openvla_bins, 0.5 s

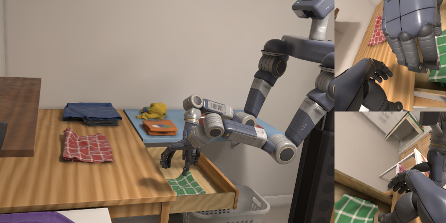R 100 192 1525, -18 96 20, 12 23 -97, 60, tips 15 9 125, 21 84 125, 4 84 125, -13 84 121, -28 87 109. L 33 216 1418, -23 96 16, 78 29 -55, 60, tips 15 -9 125, 21 -84 125, 4 -84 125, -12 -84 122, -28 -87 109. Base. Camera 1493, 9 -96 -27

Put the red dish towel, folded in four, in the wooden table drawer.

127 128 82 141 66 116 158 128 128 128 128 128 128 128 128 128 128 128 128 128 128 128 100 122 93 114 161 140 158 128 128 128 128 128 128 128 128 128 128 128 128 128 128 128 128 128 128
